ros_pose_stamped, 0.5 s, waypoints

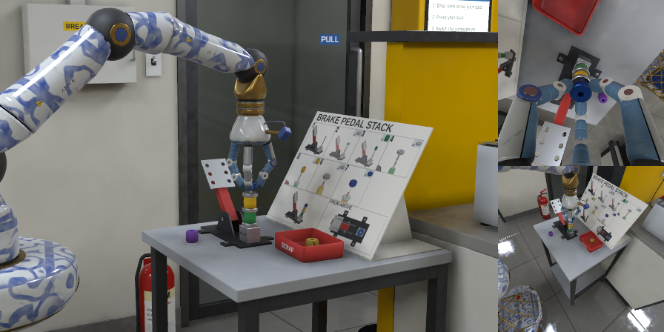R 608 190 976, 0 1 -100, -99 -13 0, 26, tips 0 -21 146, 18 10 146, -18 10 146. Camera 172 -1291 1271, 28 95 -16, 96 -28 0
pose: {position: {x: 0.6075, y: 0.1901, z: 0.9762}, orientation: {x: -0.752, y: 0.660, z: 0.003, w: 0.004}}
gripper: {position: 0.0257}
thumb: {thumb_x: 0.0000, thumb_y: -0.0212, thumb_z: 0.1459}
index: {index_x: 0.0179, index_y: 0.0103, index_z: 0.1457}
middle: {middle_x: -0.0180, middle_y: 0.0102, middle_z: 0.1458}

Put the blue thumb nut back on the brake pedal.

pose: {position: {x: 0.6082, y: 0.1900, z: 0.9737}, orientation: {x: -0.512, y: 0.859, z: 0.002, w: 0.005}}
gripper: {position: 0.0102}
thumb: {thumb_x: 0.0000, thumb_y: -0.0040, thumb_z: 0.1378}
index: {index_x: -0.0021, index_y: -0.0026, index_z: 0.1337}
middle: {middle_x: 0.0011, middle_y: -0.0024, middle_z: 0.1349}
